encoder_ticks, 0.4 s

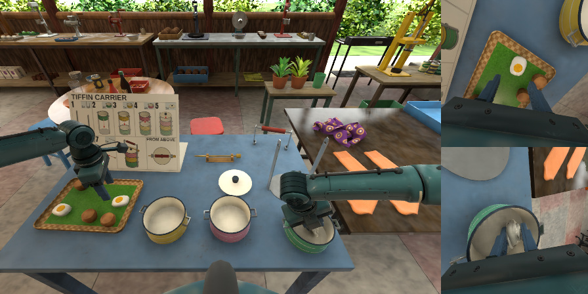R joints 78 42 -111 109 59 -95 70, 393 -272 860, 5 -51 -86, 8 -86 51, 27. L joints 84 58 -101 86 88 -74 -44, 488 357 902, -1 0 -100, -96 -28 1, 58. Torso joints 448. Base. Head 0 40. Camera 114 0 1386, 77 0 -64, 0 -100 0
2935,2524,785,3291,2722,969,2839,27,2998,2703,894,3029,3046,1210,1542,58,448,0,0,2048,2049,2503

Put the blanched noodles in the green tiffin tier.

2933,2521,785,3286,2726,970,2835,39,2999,2703,894,3030,3046,1209,1543,58,448,0,0,2048,2050,2503
